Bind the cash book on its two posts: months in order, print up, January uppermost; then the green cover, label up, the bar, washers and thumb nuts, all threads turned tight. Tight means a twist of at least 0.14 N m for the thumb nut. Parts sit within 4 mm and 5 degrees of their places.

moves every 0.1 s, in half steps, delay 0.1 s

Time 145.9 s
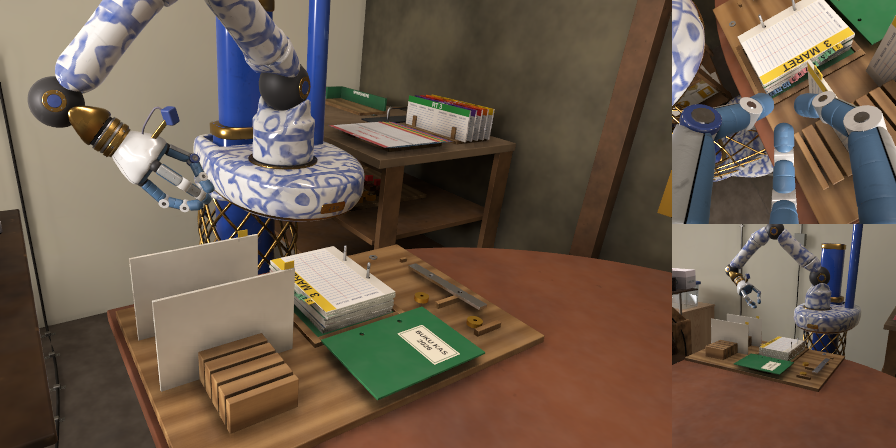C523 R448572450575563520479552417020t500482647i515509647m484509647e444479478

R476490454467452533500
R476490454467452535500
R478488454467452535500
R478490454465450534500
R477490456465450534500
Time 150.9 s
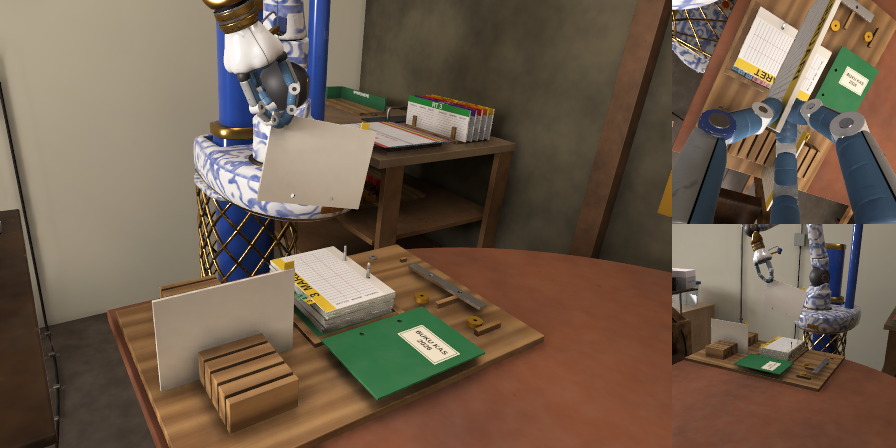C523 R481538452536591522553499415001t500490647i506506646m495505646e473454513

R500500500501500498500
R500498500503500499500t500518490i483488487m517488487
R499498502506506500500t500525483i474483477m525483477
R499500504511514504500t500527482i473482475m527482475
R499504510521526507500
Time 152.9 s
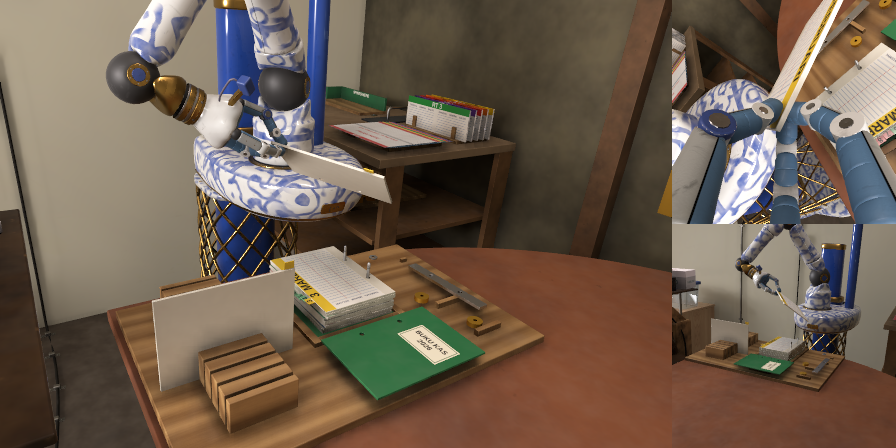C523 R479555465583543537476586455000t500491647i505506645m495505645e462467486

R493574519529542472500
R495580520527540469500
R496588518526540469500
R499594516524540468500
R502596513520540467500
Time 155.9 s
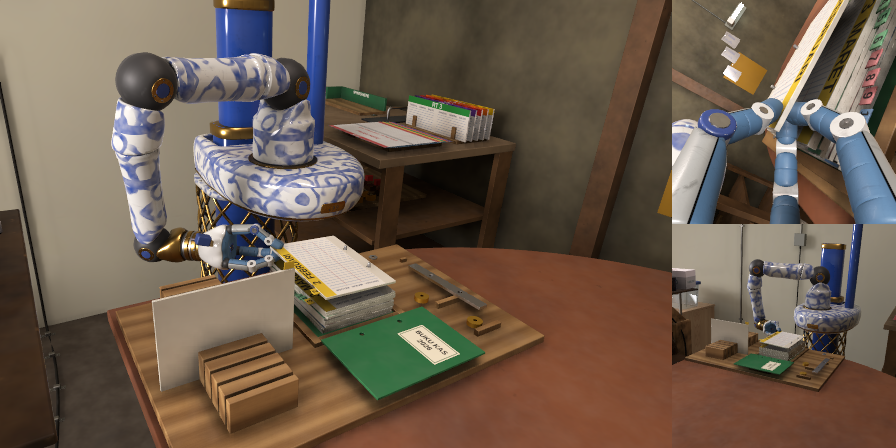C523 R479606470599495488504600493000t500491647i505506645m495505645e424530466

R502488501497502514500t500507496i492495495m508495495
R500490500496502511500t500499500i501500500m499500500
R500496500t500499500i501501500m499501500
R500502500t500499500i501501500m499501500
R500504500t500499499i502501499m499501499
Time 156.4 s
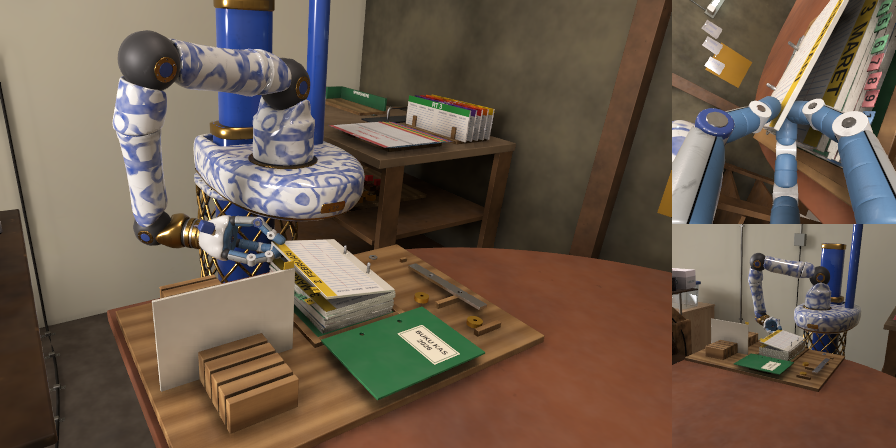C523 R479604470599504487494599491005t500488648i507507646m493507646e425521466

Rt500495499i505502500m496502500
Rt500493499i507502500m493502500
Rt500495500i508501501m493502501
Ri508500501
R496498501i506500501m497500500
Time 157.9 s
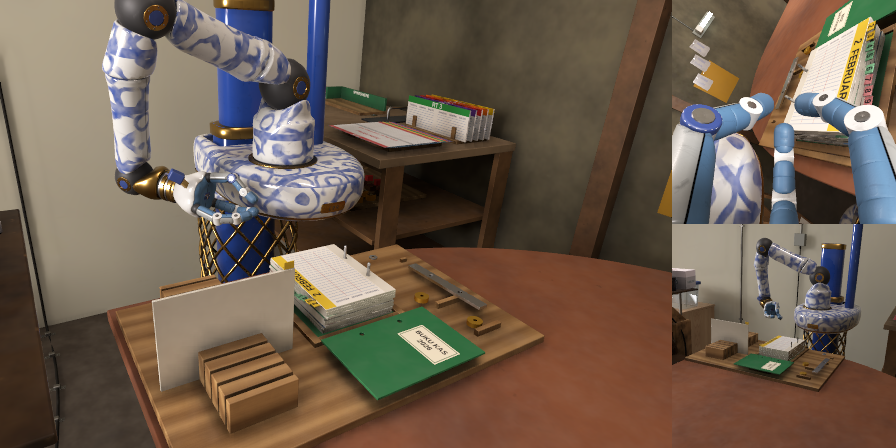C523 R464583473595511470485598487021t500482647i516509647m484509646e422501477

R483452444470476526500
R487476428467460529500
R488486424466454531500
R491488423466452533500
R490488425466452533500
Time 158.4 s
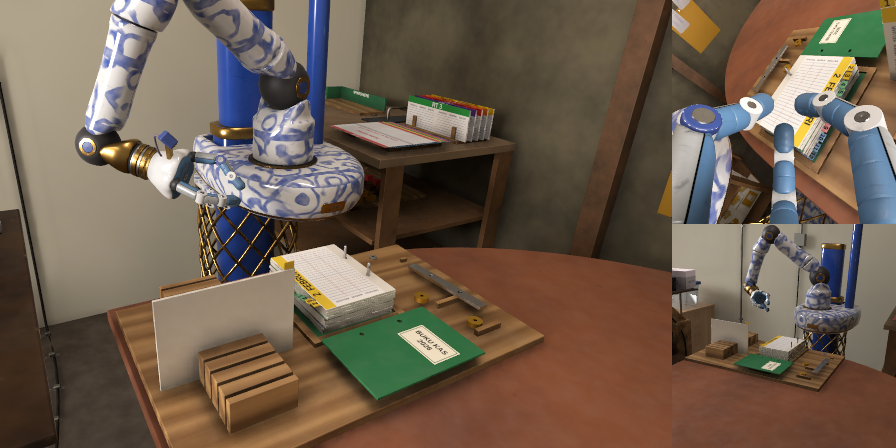C523 R460574458595529491470584456020t500482647i516509647m484509646e435485479

R492490423467452535500
R492490423467452535500
R492488425466452533500
R492488425466452533500
R493490428466452533500
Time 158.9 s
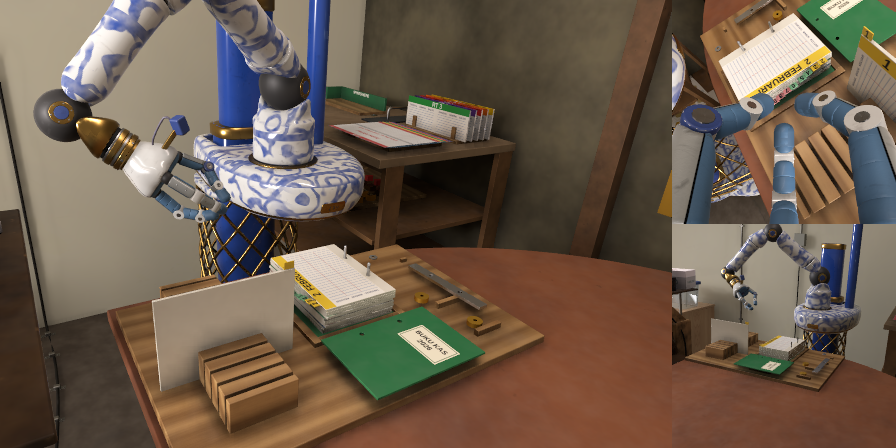C523 R457572439579558518476557421020t500482647i516509647m484509646e446482474

R494490426465452534500
R493490428465452534500
R493490428466454533500
R494492430466452533500
R492492430465452534500
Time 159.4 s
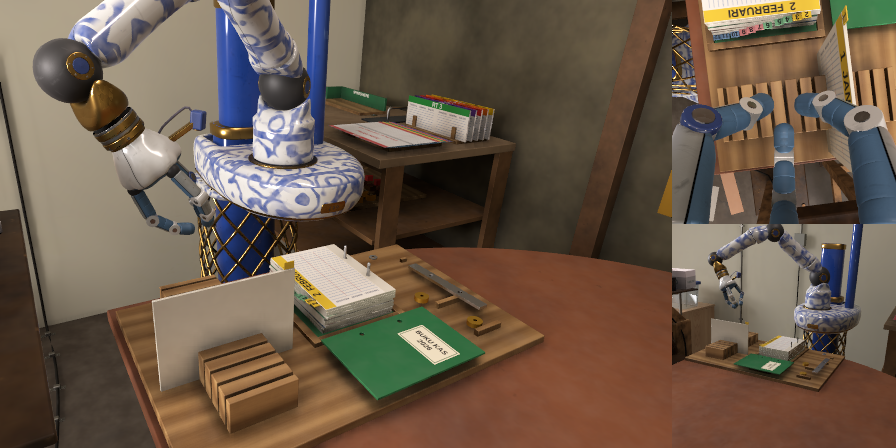C523 R454571420548585524504526403020t500482647i516509647m484509646e455482470

R492492432465452534500
R494492432467452535500
R493496434467454533500
R493500434468456531500
R488516443474466525500
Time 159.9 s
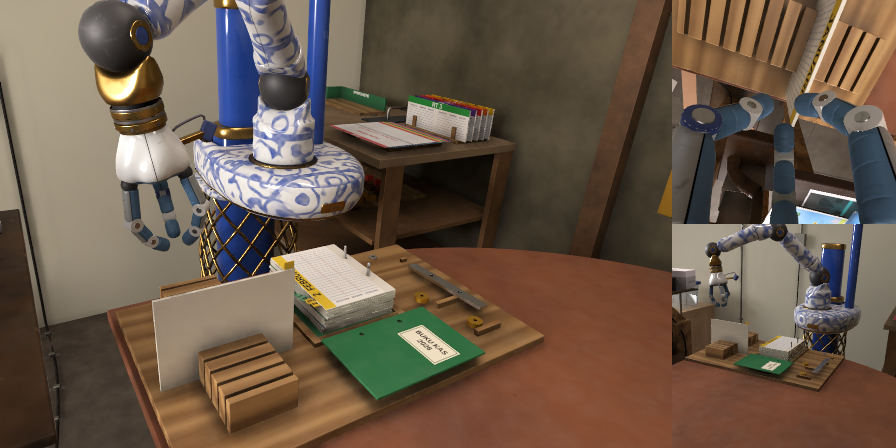C523 R451569401512599509541504409020t500482647i516509647m484509646e465481469

R487534453483478518500
R488542468490490509500
R490538480
R494524492
R497510497
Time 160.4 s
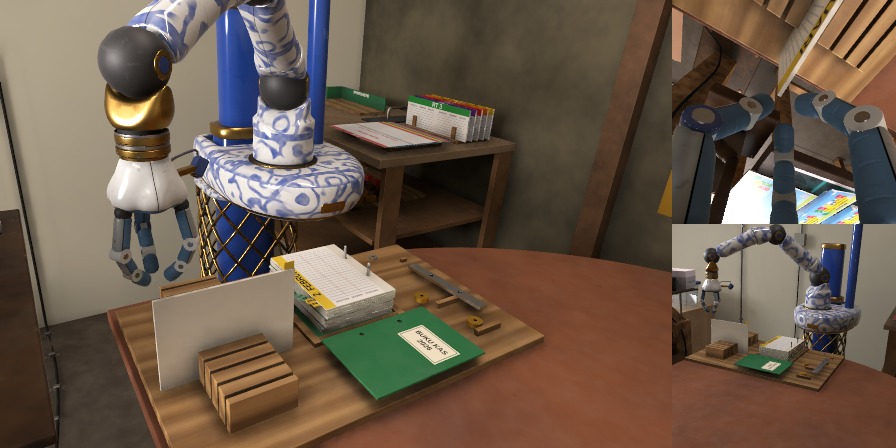C523 R448577391500600500554500416020t500482647i516509647m484509646e468485465

hold
hold
hold
R509518505
R516534508e515506494
R514542507
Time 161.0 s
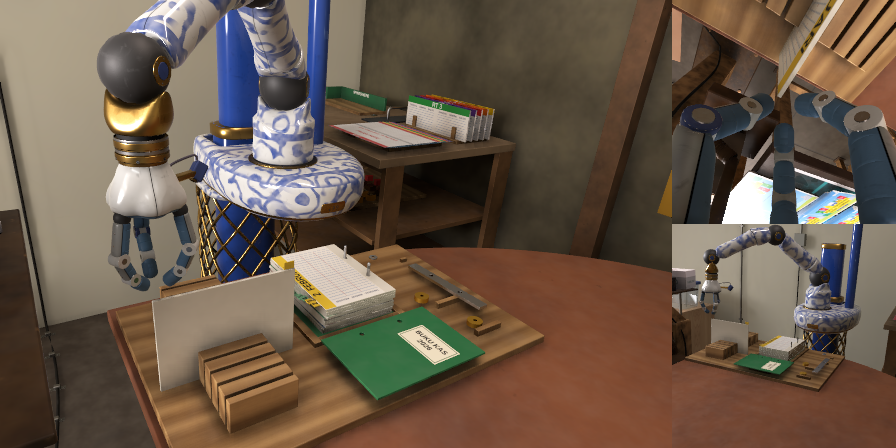C523 R448579391500600499554499416020t500482647i516509647m484509646e468486465

R506540502t500504500i497498500m502499501
R500534500t500506500i495497500m504498501
R500526500t500506499m504498500
R502516501t500506500i495497500m505497500
R500508500t500506500i495497500m505497500
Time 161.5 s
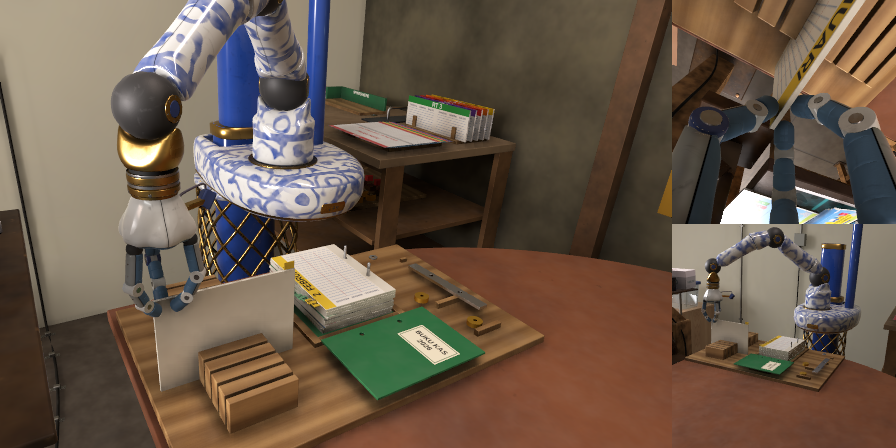C523 R450589392500600500554499416012t500487647i512507647m487508647e469489462

R500504500t500500499i497498500m505497500
Rt500499499i500499499m506496499
R500502500m506495499
Rt500513495i487492493m511493493
R500498500t500522489i476486484m521487483
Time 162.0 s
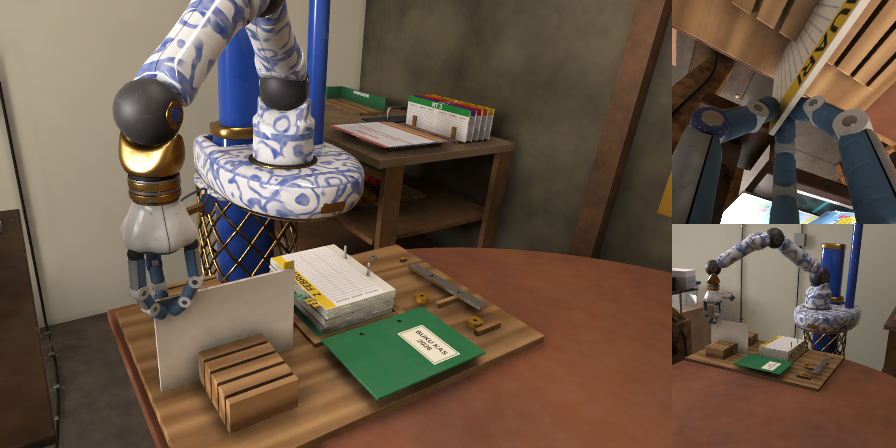C523 R450590392500600499554499416006t500487647i510506647m493505648e469490462

R500492500t500524487i474485481m523485479
R500482500t500520488i480486484m520486482
R505462504t500518490i481487486m518487485
R510442508t500517491i482488487m516488487
R522422516503500499500t500516492i483489488m516488488
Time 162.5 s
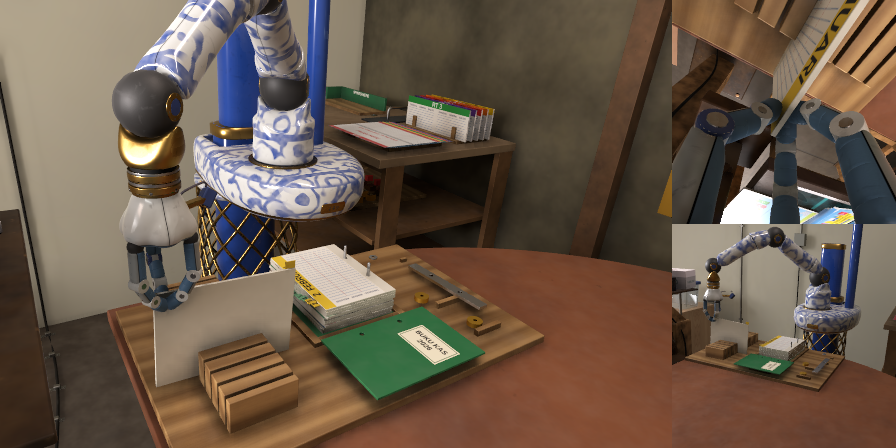C523 R450586392500600499554499416000t500490647i506505646m495505646e469488463

R531410521503500497500i484489488m515489488
R545406528506500489500
R557410537510500482500t500516491i485489489
R567416544516500478500t500515491m514490489
R572420548517498474500
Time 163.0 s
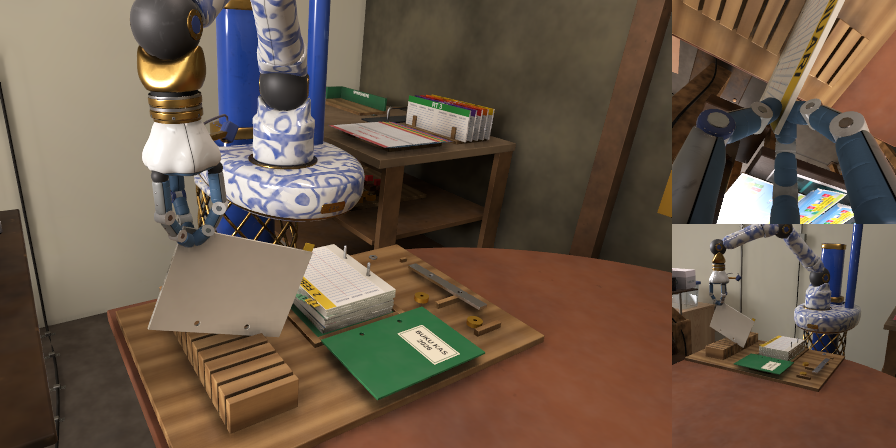C523 R460564399506600503553499416001t500490647i506505646m495505646e472477473

R576426549518498472500t500515492i485490490
R577432552518500472500m514490490
R581444553517500474500
R583454554517500476500
R583462554516500478500
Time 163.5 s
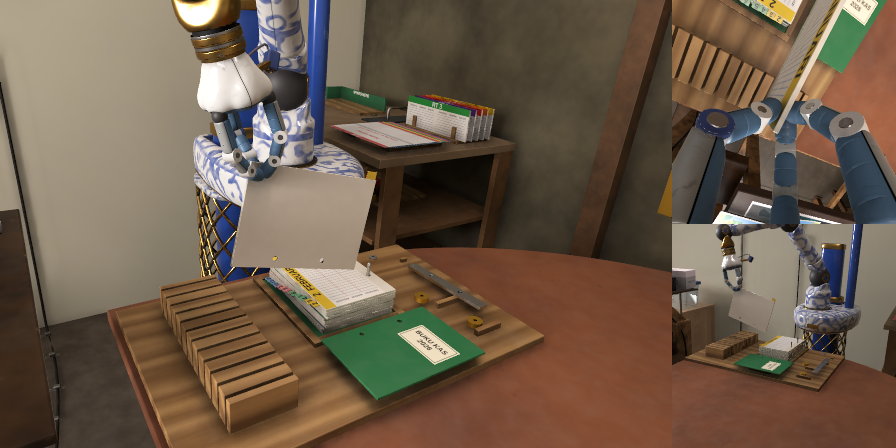C523 R480546412527595516554499416001t500490647i506505646m495505646e473470481

R578468550515498480500i486490490
R560476540512498483500
R541482527508500488500
R521490513
R509496505501500496500
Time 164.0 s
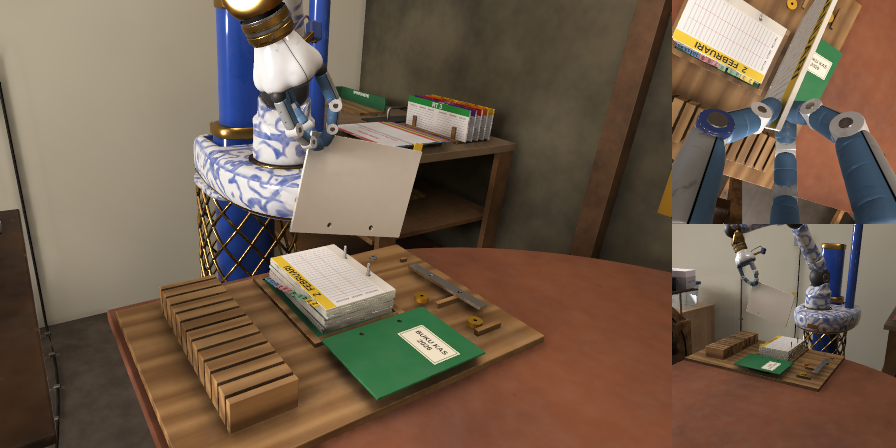C523 R498538423541588526554500416001t500490647i506505646m495505646e475465486

hold
R500500500501500498500
Rt500518490i483488487m517488487
R496500505506506502500t500525484i474483478m525484478
R491500514511514504500t500526483i473483476m527483476
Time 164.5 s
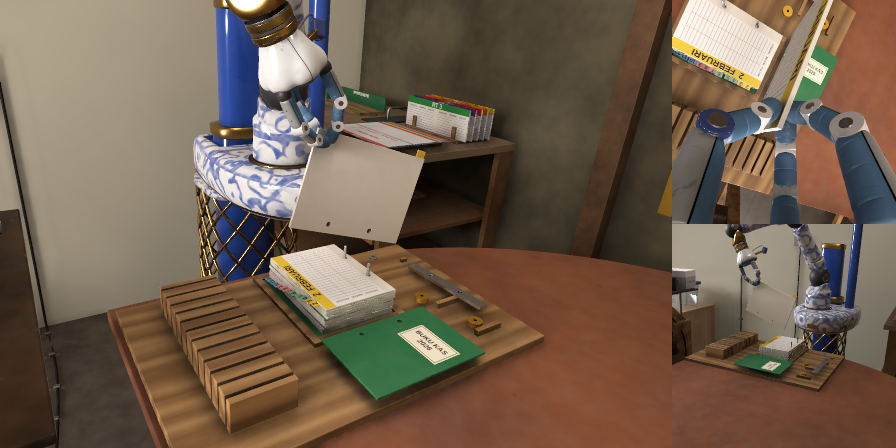C523 R499538424542587526554499416000t500490647i506505646m495505646e475465487

R487502525521526507500
R483504537528536510500t500526483i473483476
R479506542535542510500
R479506543537542509500
R477504543539544505500
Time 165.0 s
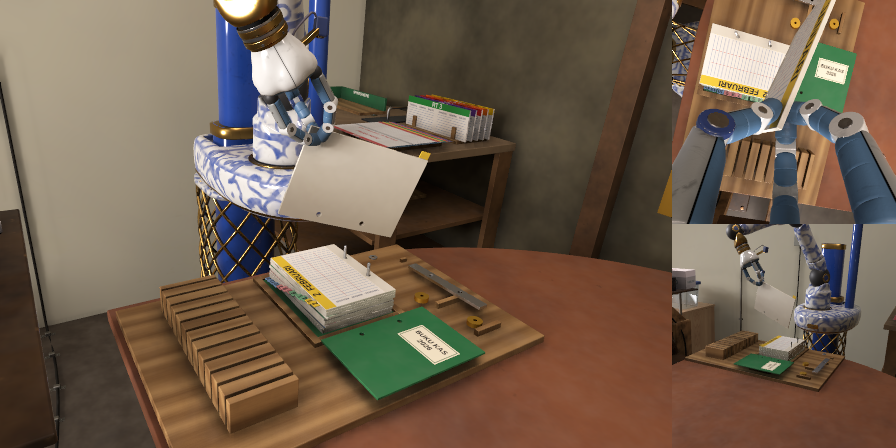C523 R496539431544584532531520407000t500490647i505505645m495505645e475464489

R477504543539542503500
R475508542540542499500
R477512543539542497500
R477518543539542492500
R476524545539542490500
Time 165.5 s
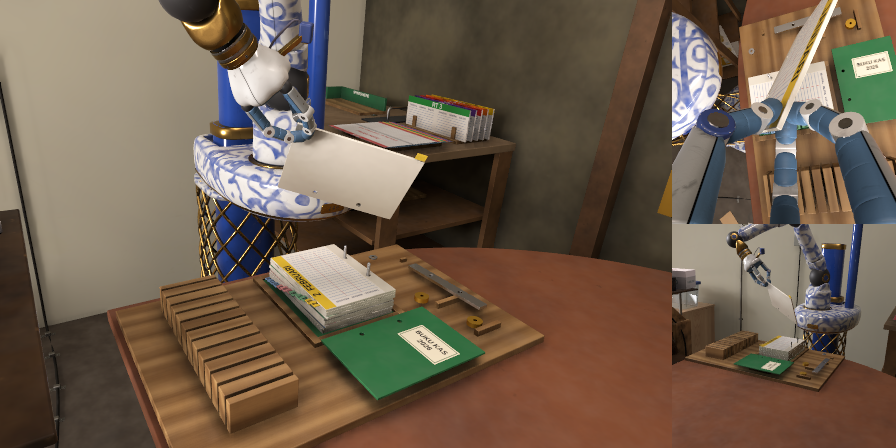C523 R490541442557572540494552415000t500490647i505505645m495505645e472463490

R476536545539540486500
R477544543537540483500
R476554545536540481500
R474562544534540480500
R476566545533540478500
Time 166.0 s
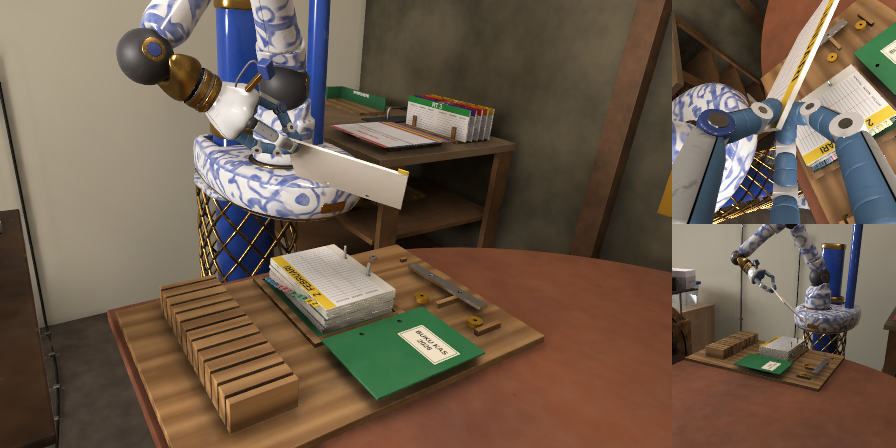C523 R485550454579549535476579444000t500490647i505505645m495505645e465466486

R476568545530540474500
R478574545529540472500e440566446
R478582545527540469500
R482590540526540469500
R486594533524538468500
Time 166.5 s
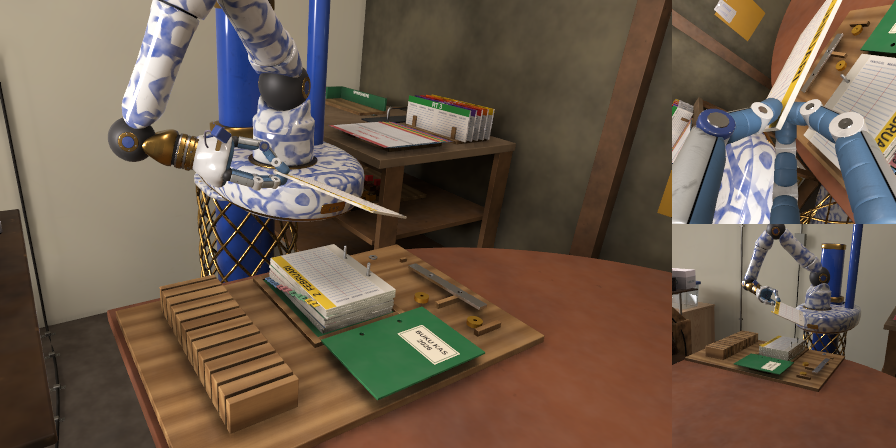C523 R480568465597520512483596476000t500490647i505505645m495505645e450482473

R495596526520536467500
R501594515517534468500e399640493
R504586508512528477500e417624507
R502574505507518486500
R502556501504508493500
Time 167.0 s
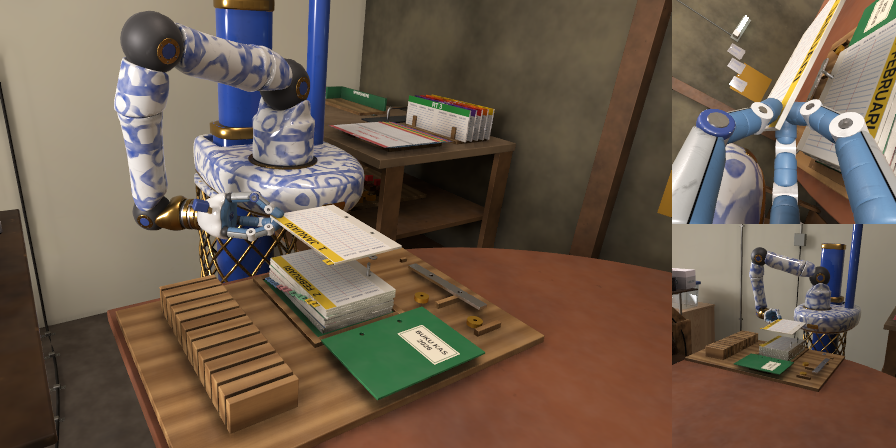C523 R478591470598492482507600495000t500490647i505505645m495505645e426517467

R500538500
R500520500
R500508500
hold
hold
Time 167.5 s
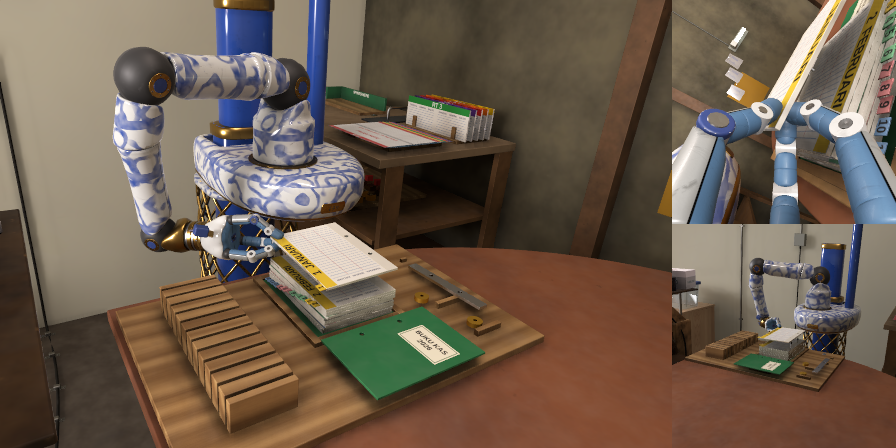C523 R479601470597490478510599497000t500490647i505505645m495505645e423528467

hold
R502504501496502501500
R502510501494502500500
R500514500494500500500
R500516500494498500500
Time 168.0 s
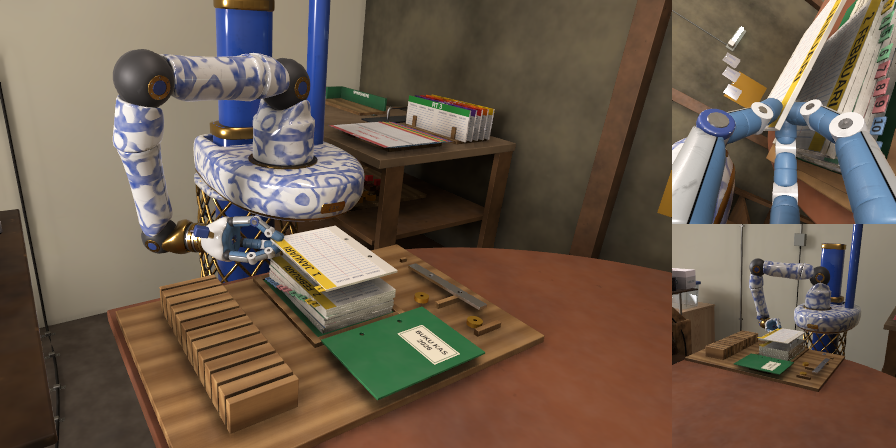C523 R479602470597490478509599494000t500490647i505505645m495505645e422529467

R500516500
R499516502
R500512500498502499500
R500508500
R500504500500500500500
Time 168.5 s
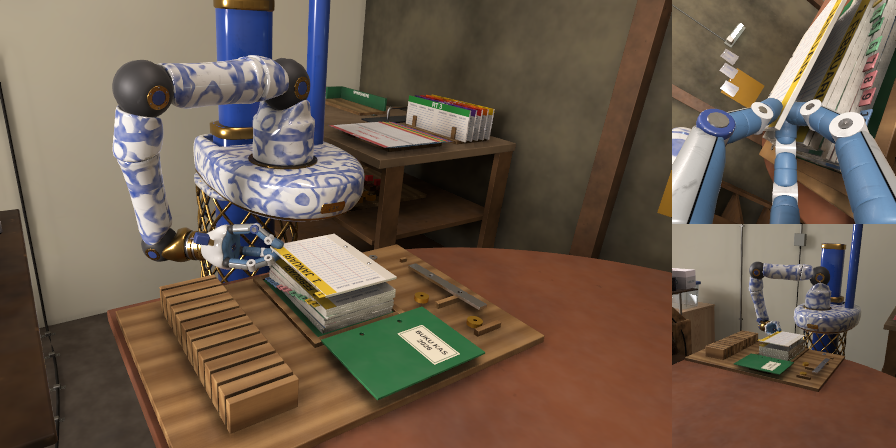C523 R479606470597489478509599491000t500490647i505505645m495505645e421533467

hold
hold
R502498501499500502500
R502494501498500506500
R500490500497500509500
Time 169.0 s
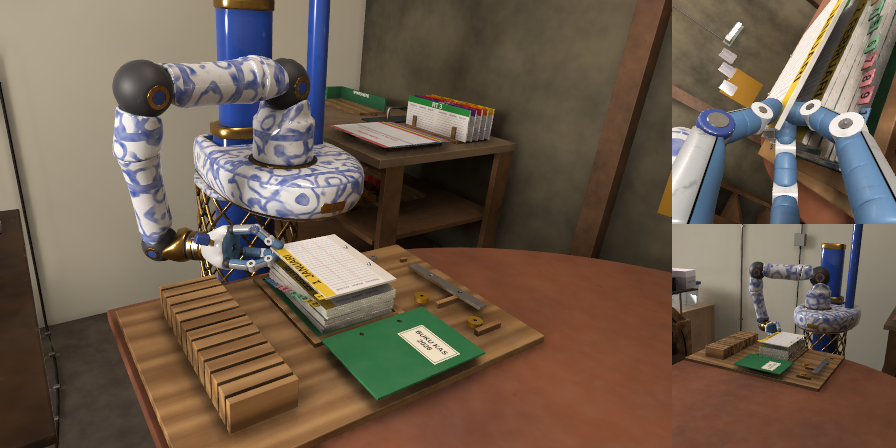C523 R479606470597491479507599491000t500490647i505505645m495505645e422533467

R500488500496500511500
R502486501496500511500
R502486501495500513500t500520488i479486483m521486483
R499488502496500511500t500507496i492495495m508495495
R499492502497500508500t500499500i501500500m499500500
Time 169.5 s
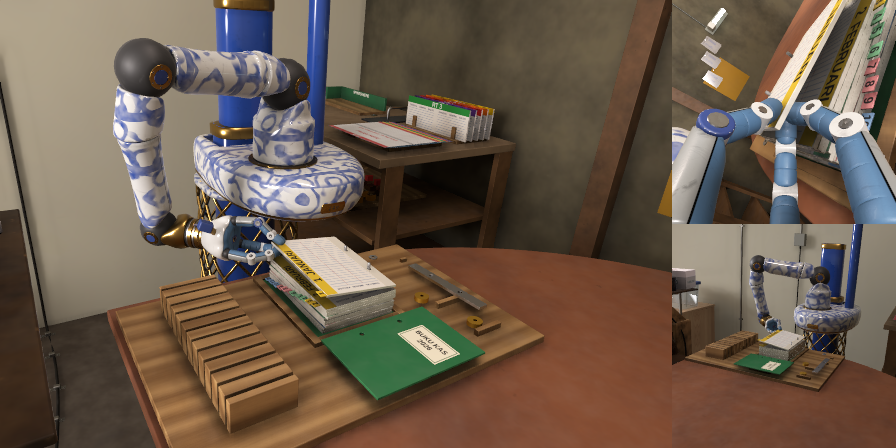C523 R479603470598501478496599488000t500490647i505506645m495505646e423524467

R500498500t500499500i501501500m499501500
R501502498t500499500i501501500m499501500
Rt500498499i502501499m499501499
R500502500t500495499i505502500m496502499
Rt500494499i507502500m493502500
